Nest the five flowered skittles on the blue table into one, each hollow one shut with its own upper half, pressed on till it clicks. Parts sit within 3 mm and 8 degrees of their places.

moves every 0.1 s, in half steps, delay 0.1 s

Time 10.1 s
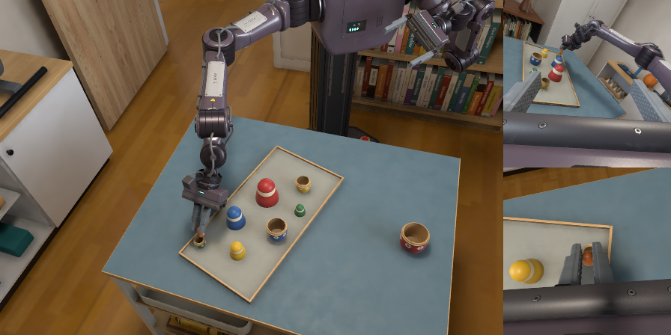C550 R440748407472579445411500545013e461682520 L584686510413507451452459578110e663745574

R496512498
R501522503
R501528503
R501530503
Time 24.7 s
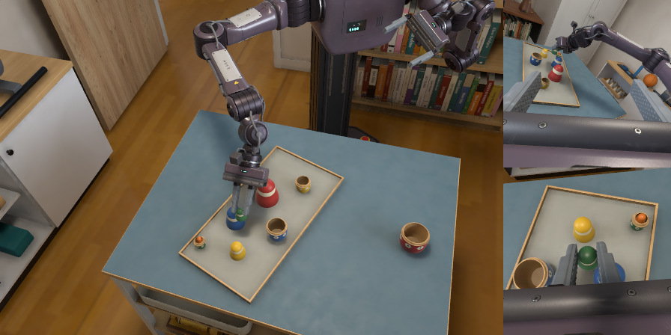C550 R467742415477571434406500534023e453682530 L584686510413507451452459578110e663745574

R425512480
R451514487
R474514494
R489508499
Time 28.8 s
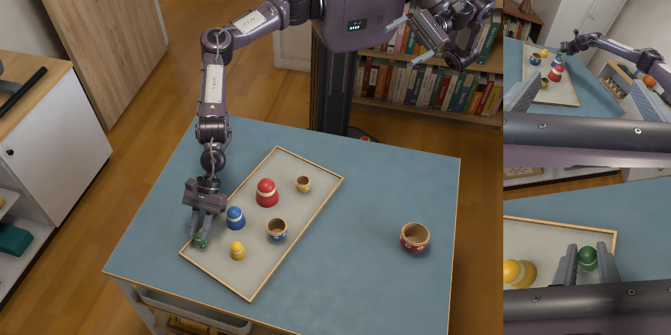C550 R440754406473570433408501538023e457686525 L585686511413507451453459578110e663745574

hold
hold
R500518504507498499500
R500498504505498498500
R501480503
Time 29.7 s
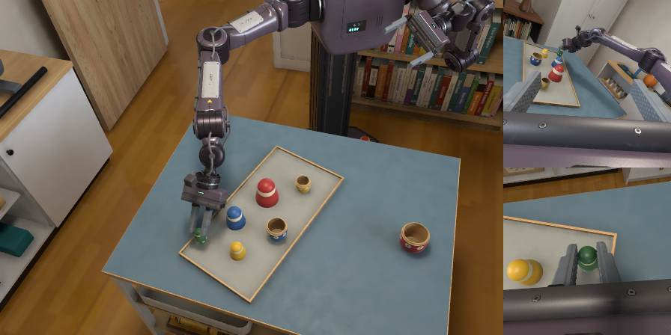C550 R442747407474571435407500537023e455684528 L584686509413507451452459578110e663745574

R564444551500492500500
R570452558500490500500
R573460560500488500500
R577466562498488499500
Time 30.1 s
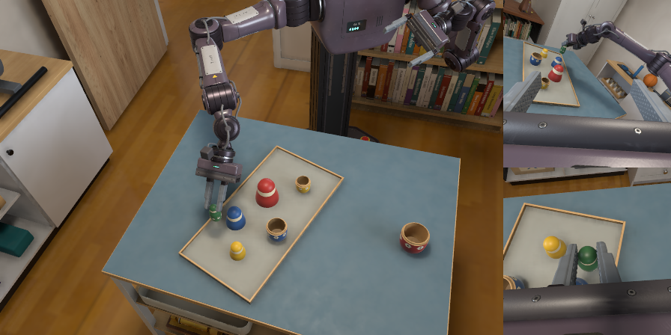C550 R454735418478571433405500532023e449682537 L584686510413507451452459578110e663745574

R580472565500488500500
R580480565500488500500
R580486565500488500500
R581494566500488500500
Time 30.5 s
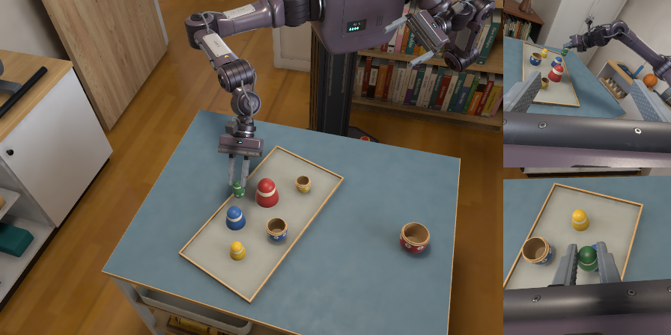C550 R471729431484570430403500523023e445683545 L584686510413507451453459578110e663745574

R581500566500490500500
R578514564500490500500
R573526560500492500500
R557540548500494500500
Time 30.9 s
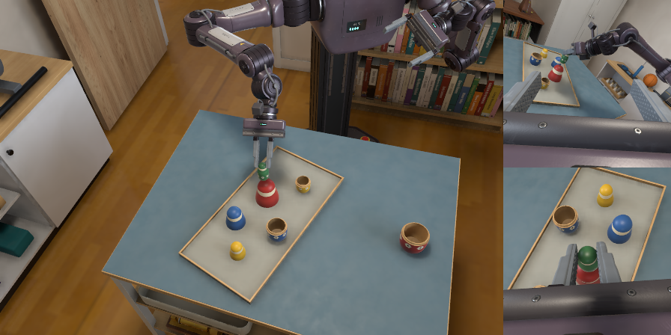C550 R486729444489569429401500516023e444683549 L584686510413507451453459578110e663745574

R540548533
R523542518
R509528509
R502514505
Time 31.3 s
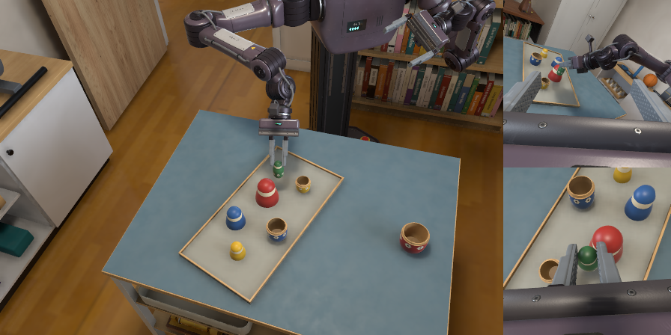C550 R497739452491569429401500513023e444684549 L584686510413507451452459578110e663745574

R501502503
hold
hold
R513498500
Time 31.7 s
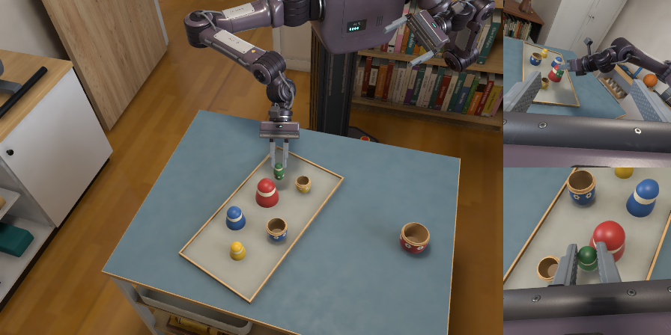C550 R497741453491569429401500513023e444684549 L584686510413507451452459578110e663745574

R530498499
R549498495
R563500493500498500500
R561502494
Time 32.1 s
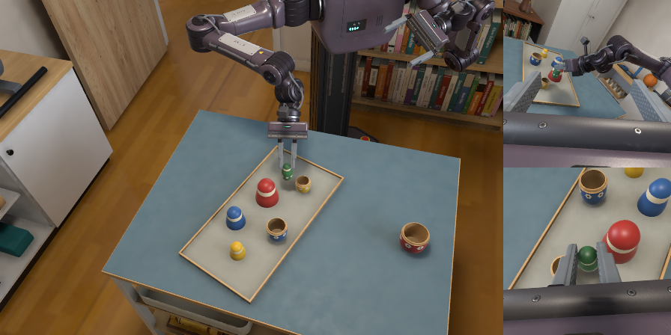C550 R505741452492569428401500512023e446684543 L584686510413507451452459578110e663745574

R548500497
R533500500
R519502502502500501500
R508508502
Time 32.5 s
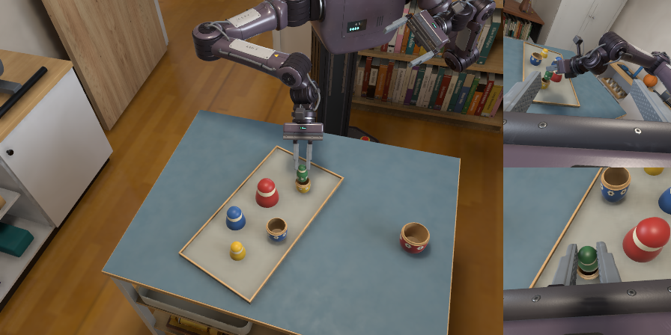C550 R515742451492570429401500512023e452684532 L584686510413507451452459578110e663745574

R504516502
R499528502
R499536502
R499536502
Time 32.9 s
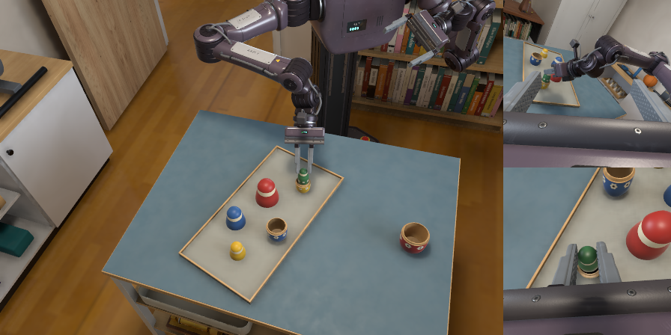C550 R515747450492570429401500512023e453685530 L584686510413507451452459578110e663745574

R501526503498500499500
R501516503
R503508504
hold
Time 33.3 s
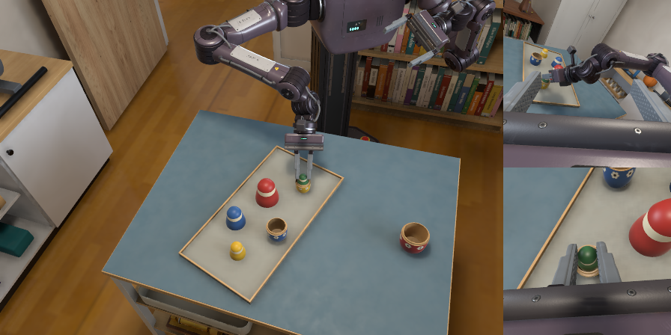C550 R515752450492570429401500512023e452686531 L584686510413507451452459578110e663745574

hold
hold
R501498503500500500515
hold
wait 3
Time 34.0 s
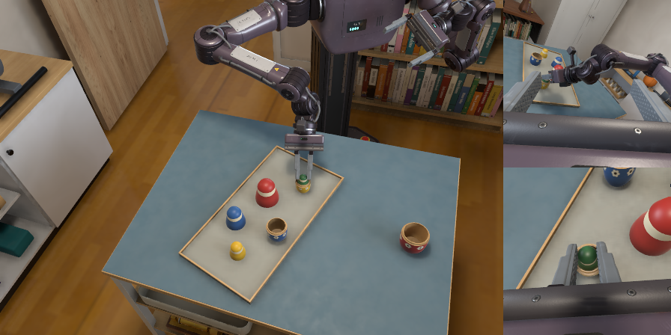C550 R515752451492570429401500512023e452686531 L584686510413507451452459578110e663745574

hold
R502492501
R502480501
R494472495
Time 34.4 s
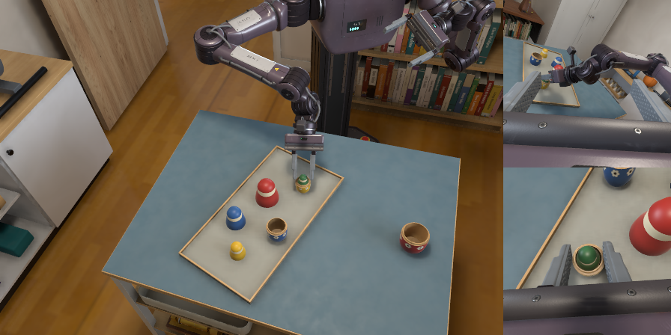C550 R515752450492570429401500512038e452686531 L584686510413507451452459578110e663745574

R479474483
R463478467502498501515
R447482452
R437484443503498499500
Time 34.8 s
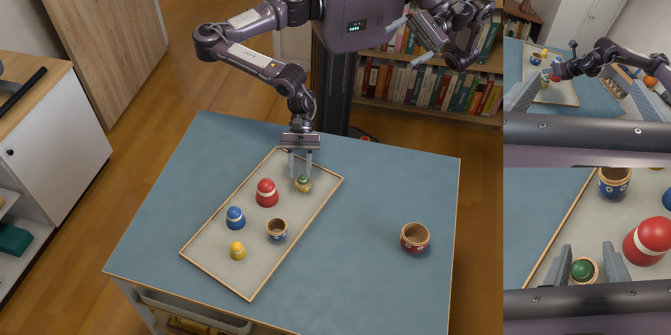C550 R511747446492570429401500511038e451685533 L584686510413507451452459578110e663745574

R430486437504496500500
R431488436506494501500
R431492436507494499500
R433494437505496498500e507494481
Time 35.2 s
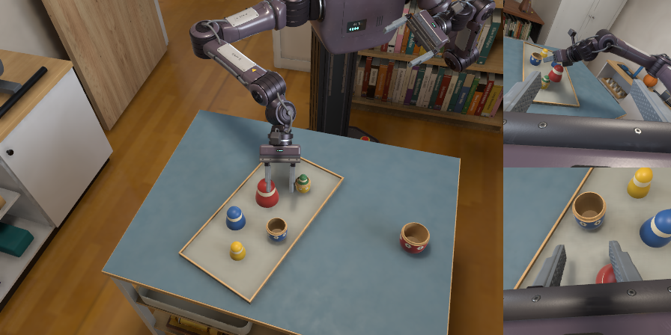C550 R496744432494573432400500508053e450685536 L584686510413507451452459578110e663745574

R431496436504496500500e515490474
R431496436504496500500
R433500437504496500500
R437504443504496500500
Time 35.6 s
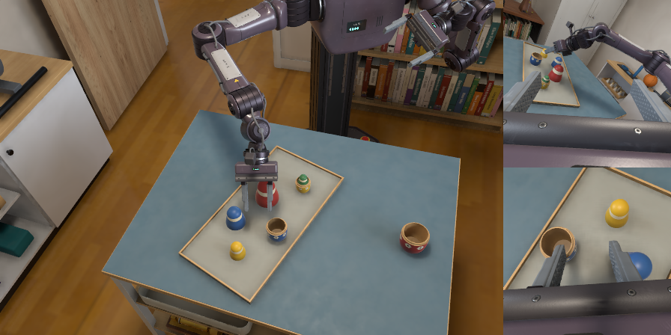C550 R480744417497576435400500505053e452683531 L584686510413507451452459578110e663745574

R446508452
R461510466
R478512481
R488510492
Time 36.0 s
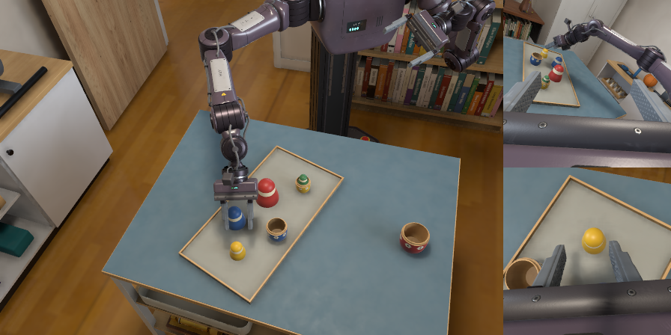C550 R468746406499578437400500503053e457684524 L584686510413507451452459578110e663745574

hold
hold
hold
hold
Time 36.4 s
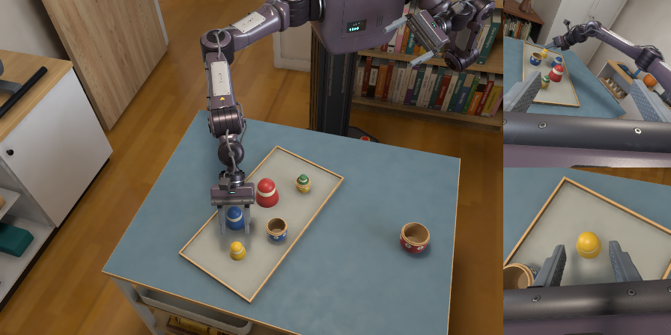C550 R467748405498578437400500503053e458684523 L584686510413507451452459578110e663745574

hold
R502510492
R501522480
R501534474
R501538474
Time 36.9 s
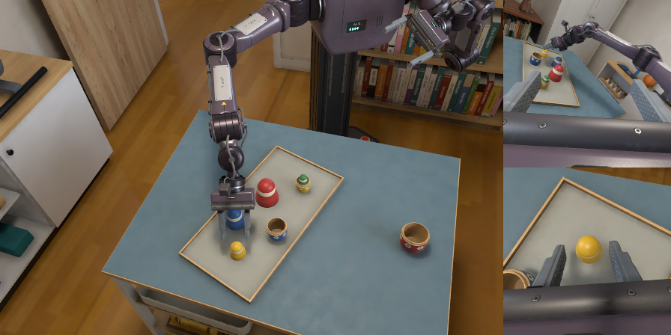C550 R466752401498578437400500503053e460685520 L584686510413507451452459578110e663745574

R502530483
R499518493500500500468
R500508500
hold
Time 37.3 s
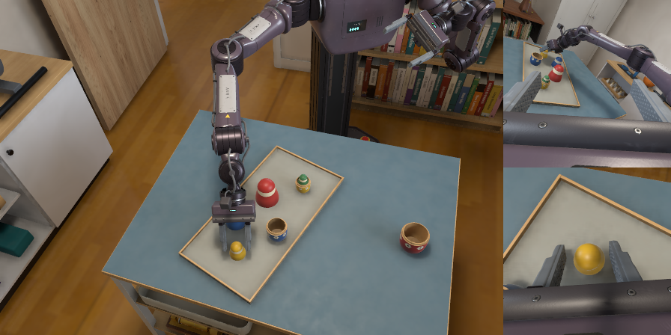C550 R466758397499578437400501503053e465688515 L584686510413507451452459578110e663745574

hold
hold
hold
hold
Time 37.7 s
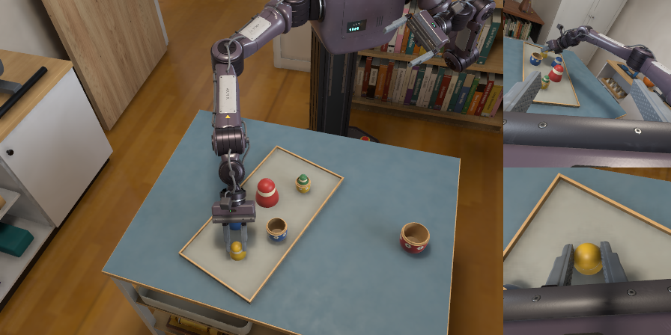C550 R466758398499578437400501503032e465688515 L584686510413507451452459578110e663745574

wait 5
R502482505
R505466507
R515452519
R529442532
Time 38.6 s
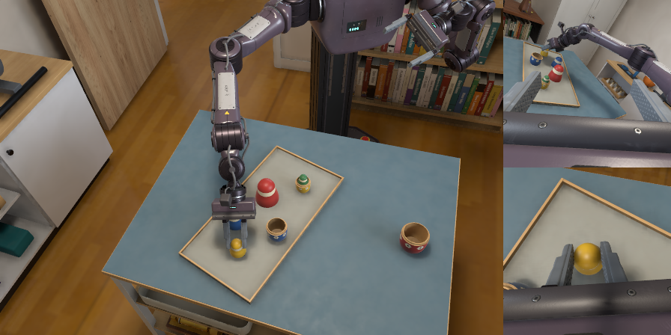C550 R467754398498578437400500503032e464687516 L584686510413507451452459578110e663745574

R544442548
R556448563
R562458570
R565464572502500501500
